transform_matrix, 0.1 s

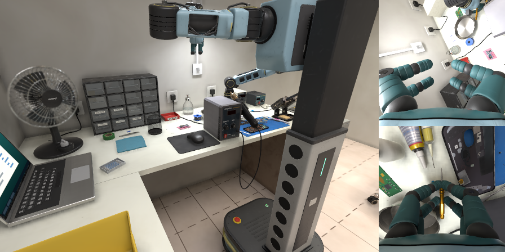R 453 -8 780, 0 1 -100, -91 41 0, 0, tips 19 -6 130, 19 5 130, -19 10 131, -19 -10 131. L 465 200 1188, 55 -43 -72, -57 44 -69, 28, tips 19 22 109, 19 -22 109, -19 -22 109, -19 22 109. Base. Camera -493 739 1214, 83 -41 -39, -45 -89 -2
right matrix: -0.415 -0.910 0.005 0.453 -0.910 0.415 0.007 -0.008 -0.008 -0.001 -1.000 0.780; gripper: 0.000; thumb: 0.019 -0.006 0.130; index: 0.019 0.005 0.130; middle: -0.019 0.010 0.131; ring: -0.019 -0.010 0.131
left matrix: -0.610 -0.572 0.549 0.465 -0.792 0.438 -0.425 0.200 0.003 -0.694 -0.720 1.188; gripper: 0.028; thumb: 0.019 0.022 0.109; index: 0.019 -0.022 0.109; middle: -0.019 -0.022 0.109; ring: -0.019 0.022 0.109
base: 0.000 0.000 0.000

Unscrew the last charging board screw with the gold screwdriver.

right matrix: -0.415 -0.910 0.003 0.454 -0.910 0.415 0.007 -0.008 -0.007 0.000 -1.000 0.781; thumb: 0.019 0.003 0.125; index: 0.019 -0.009 0.122; middle: -0.019 -0.008 0.122; ring: -0.019 0.008 0.122
left matrix: -0.610 -0.572 0.549 0.465 -0.792 0.438 -0.424 0.200 0.002 -0.694 -0.720 1.187
